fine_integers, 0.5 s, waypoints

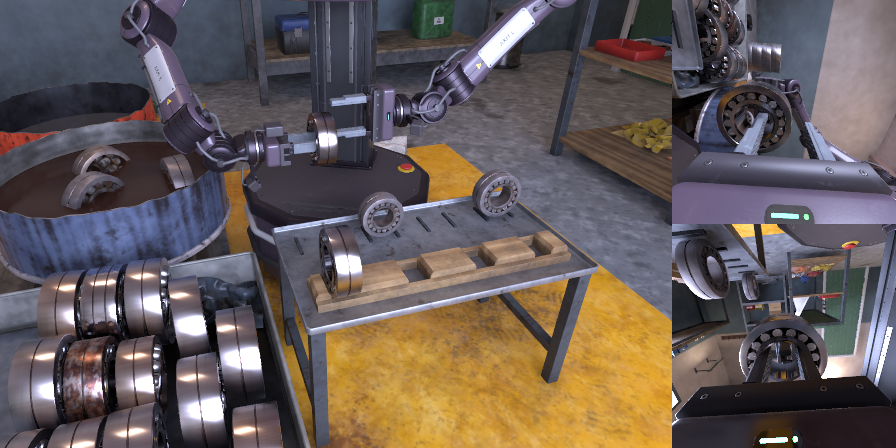R 275 24 478, -47 88 -2, -88 -47 0, 34. L 258 56 524, 47 -88 0, 0 0 100, 56. Base. Camera 1224 264 872, -83 -18 -52, -21 98 -1
27520,2363,47819,-15778,9399,15490,3440,25767,5637,52379,15360,3882,3845,5569,0,0,0

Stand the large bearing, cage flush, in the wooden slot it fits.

25481,6061,48308,-15631,9348,15565,5964,25775,5675,52345,15375,3877,3849,1569,2,6,0
